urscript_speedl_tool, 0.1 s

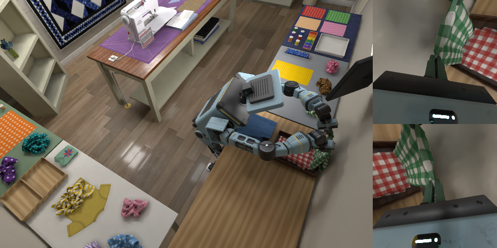R 834 1302 631, 63 77 -9, 68 -61 -41, 4. L 894 1305 745, 43 76 -50, -74 61 28, 3. Base. Camera 1576, -6 82 56, 100 8 0

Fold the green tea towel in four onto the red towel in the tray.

speedl(in_tool([-0.003, -0.075, -0.011, 0.08, 0.02, 0.07]), a=5) # right
rq_move(241) # right
speedl(in_tool([-0.006, 0.071, -0.006, -0.07, -0.01, 0.08]), a=5) # left
rq_move(255) # left
set_base([0.000, 0.000, 0.00])
